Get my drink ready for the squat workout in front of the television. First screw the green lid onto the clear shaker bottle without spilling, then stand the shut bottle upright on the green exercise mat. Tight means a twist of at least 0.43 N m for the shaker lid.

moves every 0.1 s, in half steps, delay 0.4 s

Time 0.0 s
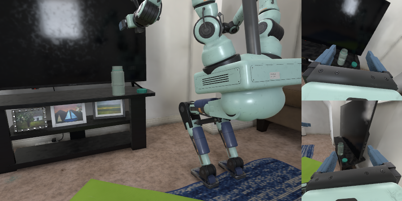C514 R578462588400507503501468595094e654408533 L477467492463507593591485538094e535399456

hold
R497508497 L496502506497502499500
R491520493497500499500 L491506516492502496500
R477544483495500498500 L482514538485506495500
R465568472492500496500 L471522561475508490500
R453592463490500497500 L460530584468510486500
R447606459488500496500 L454532599461510484500
R444612456488500496500 L454532610459510485500
R442614455488500496500 L458532615459508485500
R442614455487500494500 L461534618457506487500
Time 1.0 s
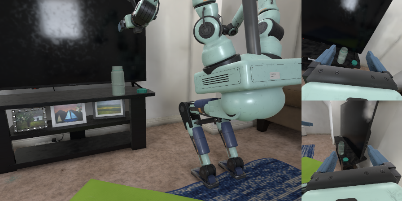C514 R575467586400508503501470595094e652409536 L475469497466514593592485536094e536399456

R442616455487498494500 L466536620457504487500
R442616455487500494500 L468540619458502489500
R444616454485500495500 L470544619461502492500
R444614454485500495500 L468552615462500494500
R444614454487500494500e423586546 L467560611465500497500
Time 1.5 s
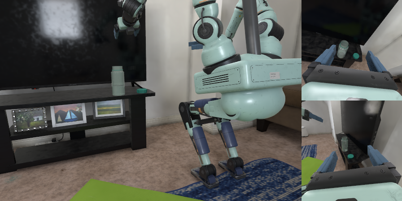C514 R564489578401510502500478597094e643417547 L467476518475542587593485534094e535399457

R442614455488500496500 L461572601466498499500
R442616455488500496500 L456584585468498501500
R442616455488500496500 L450590562468496501500
R444616454487500494500 L449592537471496502500
R447608457487502494500 L456578520475496502500
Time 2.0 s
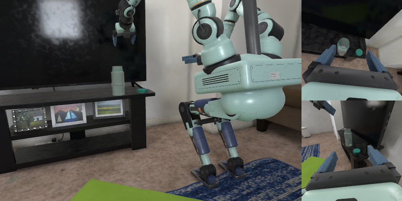C514 R553511569401514501499487599094e630431559 L461485541480566573593489536094e525404466

R450600460489502493500 L470560511482498502500
R459580468492502496500 L482536509
R471560476495500498500 L491518505494500502500
R482536485496500499500
R493518492497500499500 L500502500
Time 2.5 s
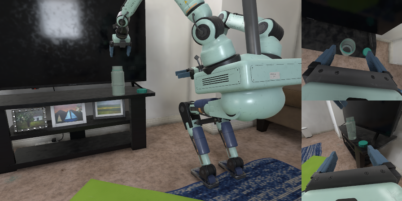C514 R541534560401517499499496600094e615451565 L452502553479579557592497539094e512414480

hold
hold
hold
R500500500
hold
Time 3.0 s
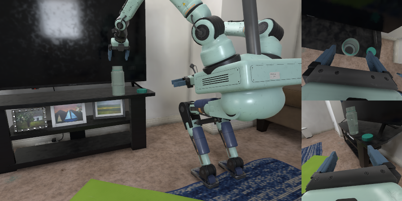C514 R535546556402519499499500600094e609462565 L449506555478582553592500539094e510417483

hold
L495516510
L490532520500498500496
L484550533
L484558538
L483554536
L485546531
L488534521
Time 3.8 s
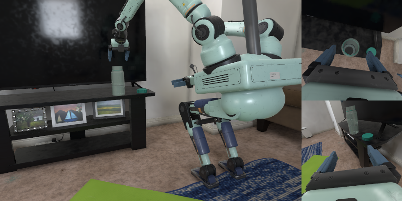C514 R535546556402519499499500600094e609462565 L449508556478582553592500539090e509418484

L495522515
L496512508
hold
hold
L500502500500500500465
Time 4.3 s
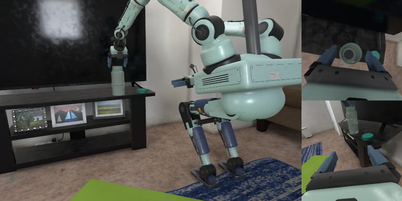C514 R535546556402519499499500600094e609462565 L446518562477582553592500540090e505426491

hold
L500500500
hold
L500498500
L501490497
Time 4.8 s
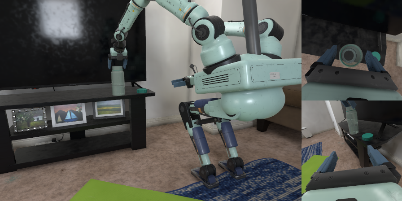C514 R535546556402519499499500600094e609462565 L445520563477582553592500540073e504428492

L506480492500502500500
L523464481500506500500
R500500500 L544456470500512500500
L573460455500520500500
L595472445500528500500
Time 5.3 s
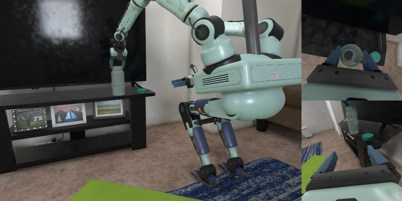C514 R535546556402519499499500600094e609462565 L446520563477582553592500540065e504428492

L610486440500532500500
L620496443500536500500
L626506456500536500500
L629512469500538500500
L631520486500536500500
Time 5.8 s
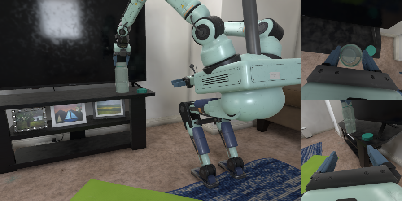C514 R535546556402519499499500600094e609463565 L455513557482582554595500531065e508419484

L630526501500536500500
L629532518499534498500
L627536530499534498500
L621538538499532498500
L616536542500530500500
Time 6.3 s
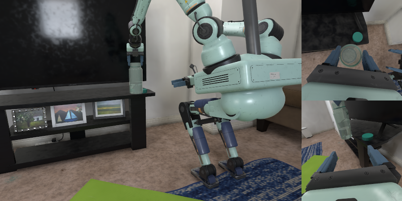C514 R535546556402519499499500600094e609463565 L479515548495582557600500507065e514411476

L602532538500526500500
L585528531500522500500e471530519
L563520522501516497500e475526513
L543514514501512497500
L524506508
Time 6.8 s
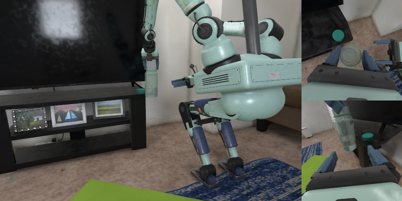C514 R535546556402519499499500600094e609463565 L504522554508582556599500485065e513413479

hold
hold
hold
hold
hold
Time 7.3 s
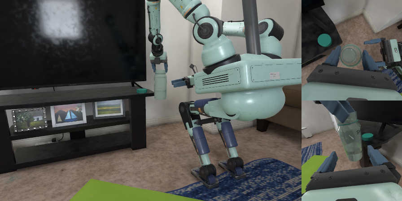C514 R535546556402519499499500600094e609463565 L517526559515582555596500474065e509418482

hold
R481506500501502502500
R458510502
R430512501499502503500e458522483
R414508503499502503500
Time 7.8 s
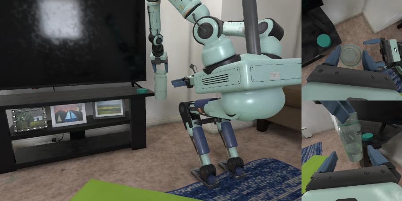C514 R535546556402519499499500600094e609463565 L517526559516582555596500473065e509418482

R415506500
R424502501
R439500500 L502498499
R447498500
R462500501
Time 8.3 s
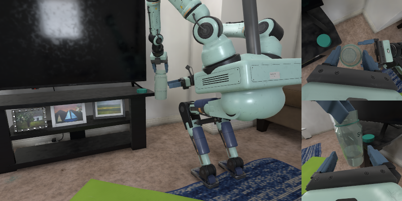C514 R526548556402518500500500600094e604466564 L517526559516582555596500473065e509418482

R473500501
R485500499
hold
hold
R500500500500500500460
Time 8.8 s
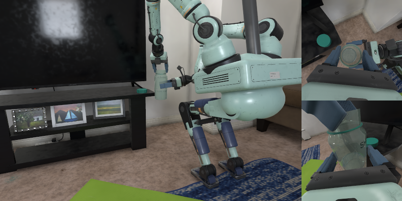C514 R514548557402517500500500600094e598468561 L517526559516582555596500473065e508418482

R500500500500500500460
R500500500500500500460
R500500500500500500490
R500500500500500500490 L500500500500500500521
R500500500500500500490
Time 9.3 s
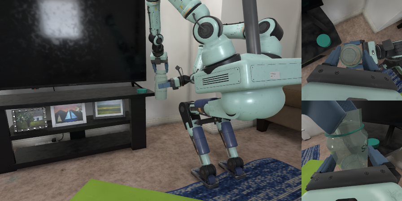C514 R512548556402517500500500600090e597468560 L517526559516582555596500473065e508418482

hold
hold
L500498500500500500503
L500486500
L498470501498500501505
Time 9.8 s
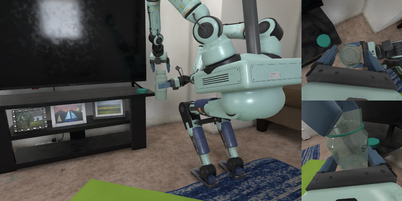C514 R512549556402518500500500600085e597469560 L517526559516582555596500473086e508418482

L490460508496498501500
L478456516491496503500
L469456519488492502500
L455462529482490504500
L434476540474486505500
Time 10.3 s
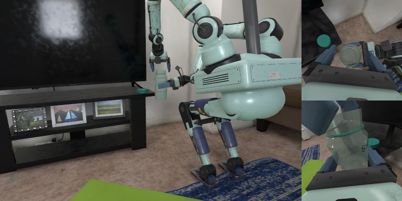C514 R512548556402518500500500600085e597469560 L517525559516582555596500473094e510416482

L414494551465482508500
L398512559459478510500
L392530561455478510500
L398556559457478509500
L411582555458482506500
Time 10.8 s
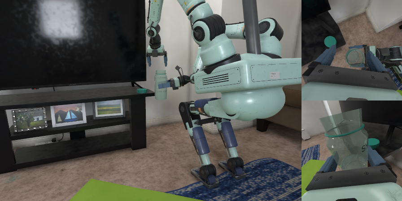C514 R512548556402518500500500600085e597469560 L511517564512586549597499477094e519411486

L434606542464486506500
L453622529470492504500
L472626516478496504500
L484616508484498502500
L491590503
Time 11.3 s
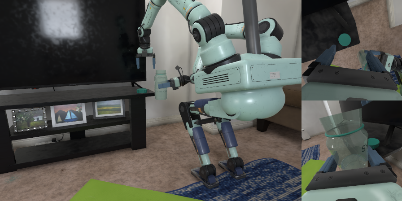C514 R512548556402518500500500600085e597468560 L491524576503597523600499491094e522425509

L494560502494500500500
L496532501
L500516500
hold
hold
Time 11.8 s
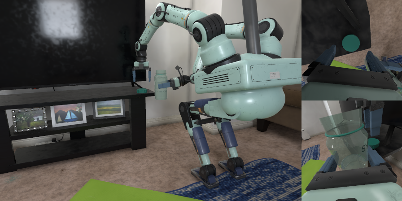C514 R512548556402518500500500600085e597468560 L485546579500600506600500495094e521447524

hold
hold
hold
L499512504496500501500
L499526509494500500500
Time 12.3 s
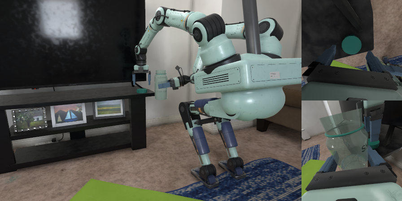C514 R512548556402518500500500600085e597469560 L485551580500600505600500494094e520451525

L498544511492500501500
L497552510494500500495
L498550507
L499544504498500501495
L501532502
L500524500
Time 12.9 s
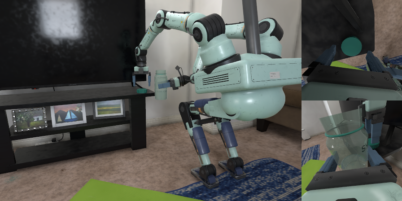C514 R512548556402518500500500600085e597469560 L484554581500600502600500494094e521456527

hold
hold
hold
L500500500500500500460
L500500500500500500460
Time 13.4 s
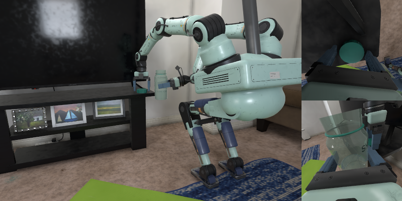C514 R512548556402518500500500600085e597469560 L484562581500600500600500494088e520464529

L500500500500500500460
L500500500500500500490
L502498499500500500490
L502486499500500500490
L502468499
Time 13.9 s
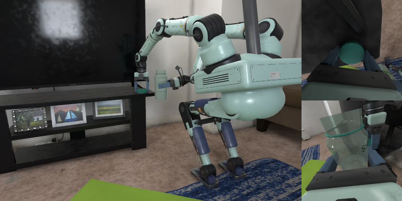C514 R512548556402518500500500600085e597469560 L484563581500600500600500494071e520465529

L504438499
L507410495
L508388493
L510376492
L509372490
L513370489e511414464
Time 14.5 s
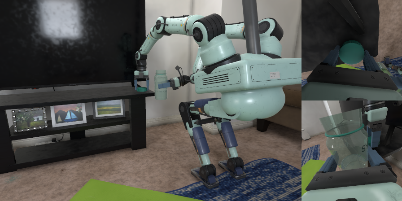C514 R512548556402518500500500600085e597469560 L484559581500600500600500494071e521461528

L522374484499502498500
L534380475
L549394459498506501500
L568412446498508501500
L583440435498510501500
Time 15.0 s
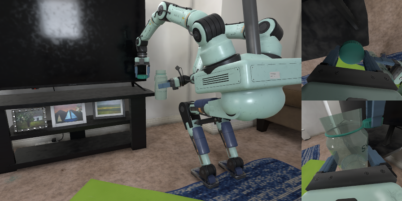C514 R512548556402517500500500600085e597469560 L486535580499600501600501495071e523443523

L593464427499512498500
L598486423499512498500
L596500424499514498500
L583518435
L565530450500508500500
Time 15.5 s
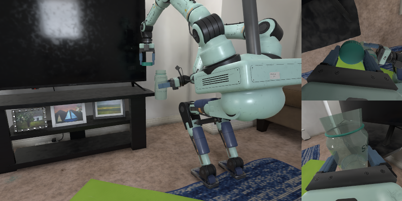C514 R512548556402517500500500600085e597469560 L496515572499600500600501491071e528424512

L540534469
L520530484
L507520495
hold
L502504499
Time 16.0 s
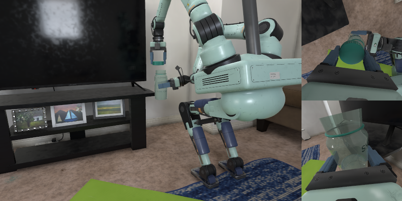C514 R512548556402518500500500600085e597469560 L513515558500600500599500483071e532412500

hold
hold
L500500500
hold
hold
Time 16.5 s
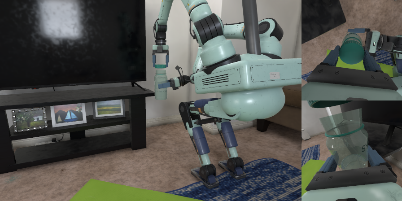C514 R512548556402518500500500600085e597469560 L516519556500600500598500482071e532413501

L500502500
L500508500
L503512501
L503514501
L501514502
L500516500
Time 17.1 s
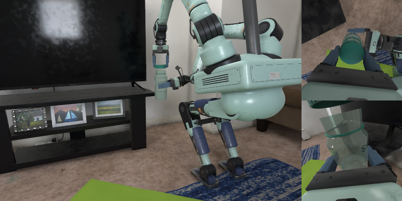C514 R512548556402518500500500600085e597469560 L516520556500600501598500482071e532412501

L500516500
L500516500
L500516500
L500516500
L500516500
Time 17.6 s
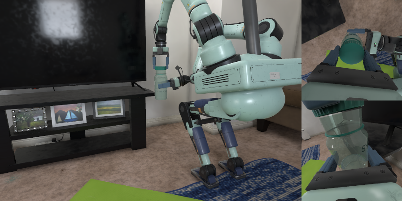C514 R512548556402518500500500600085e597469560 L516522557500600501598500482071e533414502

L499514498
L499512498
hold
L500504500
hold
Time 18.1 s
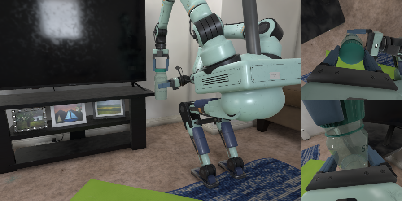C514 R512548556402518500500500600085e597469560 L516526557500600501598500482071e533415504

hold
L500502500500514500500
L500504500500536500500
L500504500500566500500
L500504500501592502500
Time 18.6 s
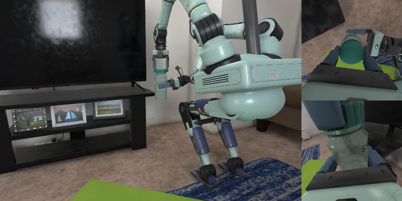C514 R512549556402518500500500600085e597469560 L516527556500600500598500482071e533415505

L498504501501612502500
L497504499501624502500
L497504499500630500500
L498502501501632502500
L498502501501632502500
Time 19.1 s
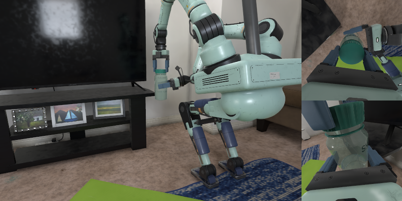C514 R512549556402518501501500600085e597469560 L516527557500600500586500449071e531416504

R502496499 L498504501501632502500
L498506501501632502500
L498506501501632502500
L498504501501632502500
L498502501501632502500
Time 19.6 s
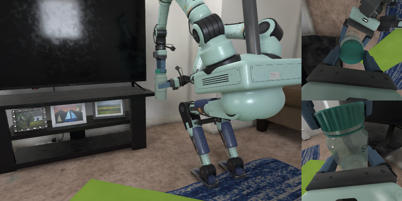C514 R512548556402518501501501600085e597469560 L516527556501600500516500401071e526417503

L498504501501632502500
L499504503501632502500
L499506503501632502500
L499504503501632502500
L498504501501632502500
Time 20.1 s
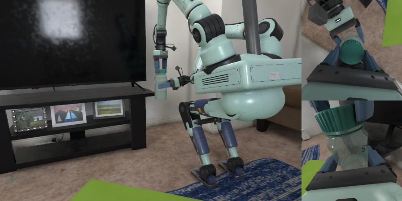C514 R512549556402518501501501600085e597469560 L516527556501600500434501425071e523418501

L498504501501632502500
L498506501501632502500
L499506503501632502500
L501506502503632501500
L501504502503630501500
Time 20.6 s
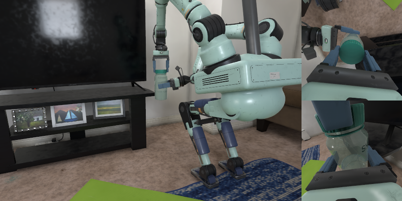C514 R512549557402517501501501600085e597469560 L517527556501600499400501505071e519419500

L500504500503626501500
L500504500501614502500
L500504500501600502500
L501506502501582502500
R500496500502500499500 L501504502501568502500
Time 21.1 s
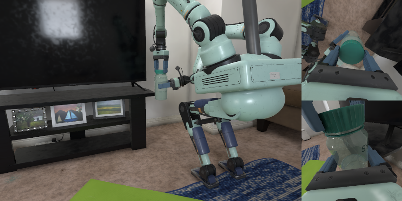C514 R512549557402517501501501600085e597469560 L517527556501600499440501580071e516421499

L500504500500554500500
R499496498 L500504500500542500500
L500504500500528500500
hold
hold
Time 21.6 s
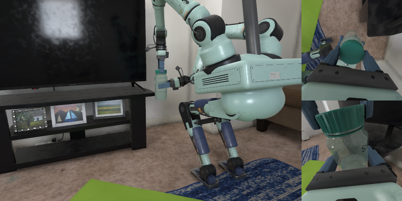C514 R512549557402517502502500600085e597469560 L517528557500600499496501600071e514422498

hold
R500500500500500500500 L500500500500500500500
hold
hold
hold
